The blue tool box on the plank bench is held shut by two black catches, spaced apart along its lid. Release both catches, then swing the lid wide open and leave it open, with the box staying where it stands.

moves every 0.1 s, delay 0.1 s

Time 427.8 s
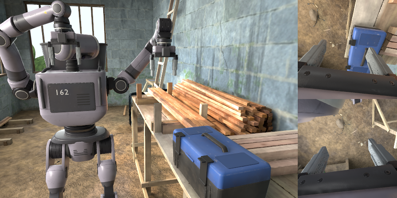C513 R410516471499600500598501521094e342485477 L515528486500600500598500521094e506495554

hold
R500502500 L500502500
R500506500e500506500 L500506500e500506500
R500512500e500513500 L500512500e500513500
R500518500e500519500 L500518500e500519500
R500523500e499521499 L500523500e501521501
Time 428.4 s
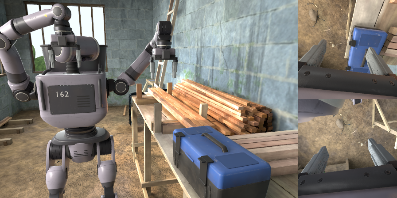C513 R410520471499600500598501521094e342487477 L515532486500600500598500521094e506498554

R500527500e498522498 L500527500e502523501
R500524500e499521499 L500524500e501522501
R500521500e500521500 L500521500e500521500
R500519500e500520501 L500519500e499520500
R500520500e500521500 L500520500e500520500
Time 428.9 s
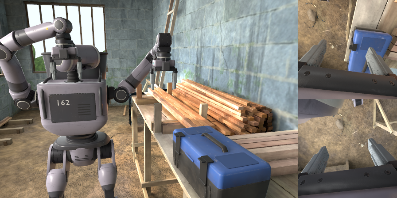C513 R410532471499600500598501521094e342498476 L515545486500600500598500521094e507509554

R500519500e500520500 L500520500e500520500
R500520500e500520500 L500520500e500520500
R500521500e500520500 L500520500e500520500
R500521500e500521500 L500521500e500521500
R500520500e500521500 L500520500e500521500
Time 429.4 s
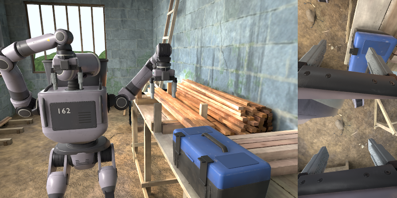C513 R410544471499600500598501521094e342509476 L515555486500600500598500521094e507520554

R500520500e500521500 L500520500e500521500
R500520500e500521501 L500520500e500520500
R500521500e500521500 L500521500e500521500
R500520500e500521500 L500520500e500520500
R500517500e501520501 L500517500e499519499
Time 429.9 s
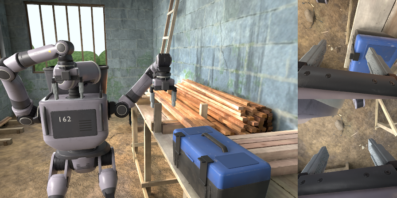C513 R410554471499600500598501521094e342520476 L515566486500600500598500521094e507531554

R500511500e502517503 L500511500e497515498
R500505500 L500505500
hold
hold
hold
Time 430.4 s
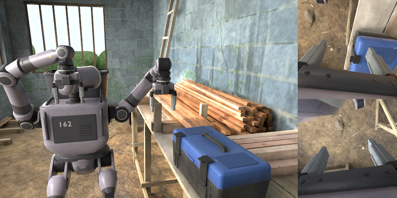C513 R410558471499600500598501521094e343527477 L515570486500600500598500521094e506537554

hold
L500506495500501492500e503503498
L500511489500501484500e501500495
L499513486500502480500e498496493
L499512486500502480500e498496491
L500512487500502481500e499497489
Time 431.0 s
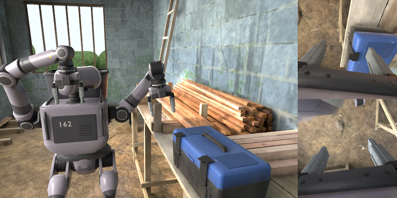C513 R410558470499600500598501521094e342527477 L515574482519598501596481519094e506537552

L500512487500502481500e501499486
L499511487500502481500e504500484
L499511487500502481500e501498482
L499511487500501481500e499497479
L499511486500501481500e497496477
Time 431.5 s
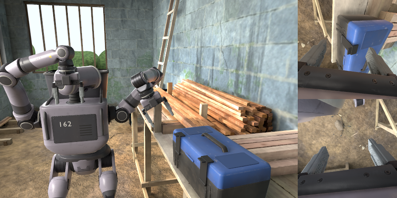C513 R410558471499600500598501521094e342527477 L515580475553585500584448516094e506536545

L499510486500502481500e497497475
L499510487501502481500e499501472
L499511488501502481500e499502470
L502514490500502482500e500504471
L512522499500501486500e510512482
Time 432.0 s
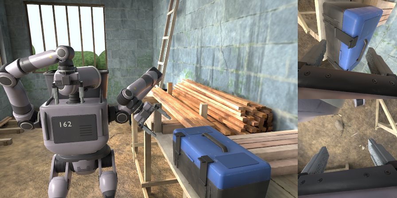C513 R410558470499600500598501521094e343527477 L514586468580561499560421513094e505535530

L521529508500501491500e516516494
L517521508
L506507503500500499500
hold
hold
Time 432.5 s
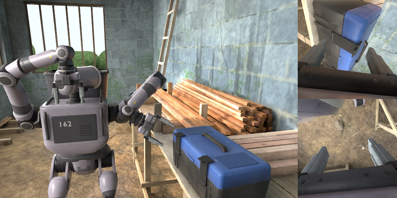C513 R410558471499600500598501521094e342527477 L521595469588548497548413513094e509540526

L520506490501499498500
L537512481501499496500
L536519486501500495500
L523520498501500496500
L511522503
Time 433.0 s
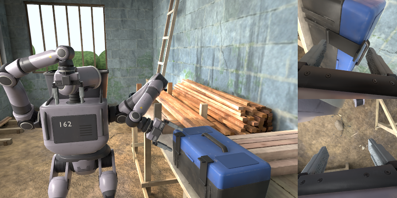C513 R410559470499600500598501521094e342527477 L532600464590544499543411512094e511543522

L505522502500500499500
L500519501502500496500
L498518501505500493500
L498518501506500490500e496509475
L498518501505500492500e502515478
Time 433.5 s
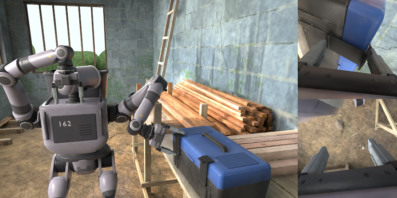C513 R410558471500600499598500521094e342527477 L534603464595532499531406511094e510544516

L500518501503500497500e504513487
hold
hold
hold
L493517499499499510500
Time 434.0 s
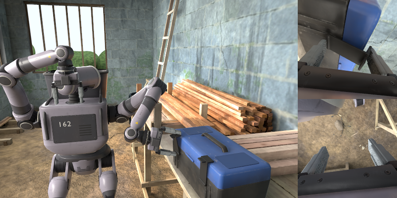C513 R410558471500600499598500521094e342527477 L532603463598518500518402507094e509547510

L481516496498499514500
L474514493497500516500
L473513493497500516500
L471515492496500519500
L466511490494500520500
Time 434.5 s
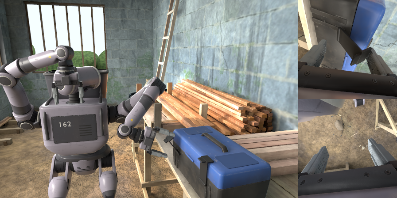C513 R410559471499600500598501521094e342527477 L522605461594533500533406509094e507546508

L466512490493500521500
L470515491494500520500
L476519493495500519500
L481516492495500517500
L495493484496502507500
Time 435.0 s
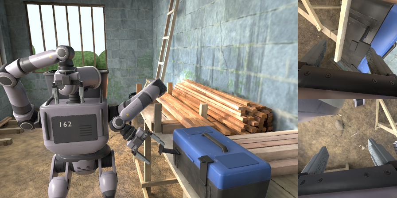C513 R410558471499600500598501521094e343527477 L506613456577564495564425518094e509548507

L510468475497505495500
L520459467497507489500e494492501
L525464464496508488500e497498498
L530475460496509489500e505508495
L534484457495511489500e508514494
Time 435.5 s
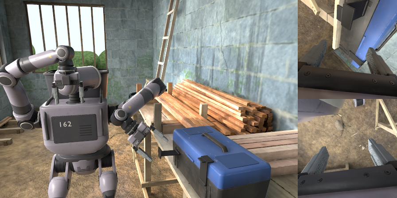C513 R410558471499600500598501521094e343527477 L511600443579560484562423517094e508546508

L536492456494511490500e512520494
L536496457494512490500e511520494
L537497456494512491500e508516494
L535498459495511492500
L522499474496507494500
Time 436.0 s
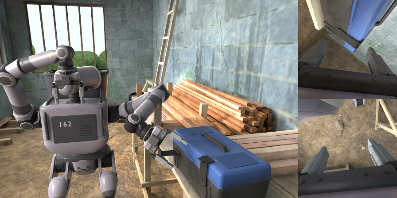C513 R410558470499600500598501521094e342527477 L529595419582543463551415514094e512555504

hold
hold
L499501500500501500500
L500501500
L504501498
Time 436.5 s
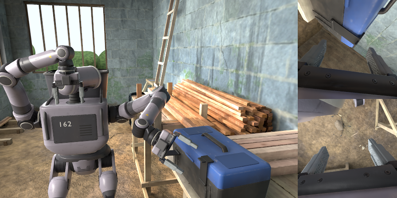C513 R410558470499600500598501521094e342527477 L535595413582538457547413514094e513557503

L520507489501500498500
L535515482501500496500
L534520488501500495500
L523521499501500496500
L512522503
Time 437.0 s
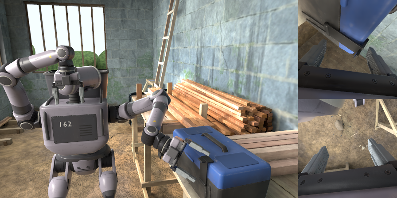C513 R410559470499600500598501521094e342527477 L546600408584534457543411512094e513561500

L505522502501500499500
L501520501503500495500
L499520501505500491500
L498520500506499488500
L499520501506499490500
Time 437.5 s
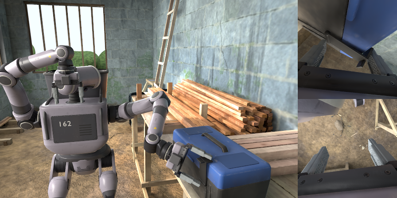C513 R410558471500600499598500521094e342527477 L548602408586525456533406512094e513563498

L501520501505499495500
L503520502
hold
hold
L493518499501499507500
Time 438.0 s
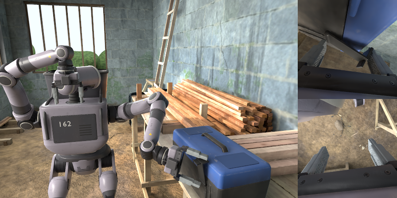C513 R410558471500600499598500521094e342527477 L546602407589515458520402508094e510563494

L481516496500499511500
L473515493499500514500
L473513492498500515500
L470514491496500518500
L466511489495500519500
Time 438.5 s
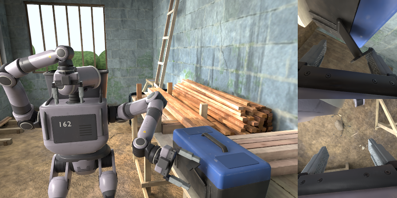C513 R410558471499600500598501521094e342527477 L536605405587527458534406510094e508562492

L465512490494500520500
L471515492494500520500
L476519493495500520500
L481518494495500518500
L489512497497500511500
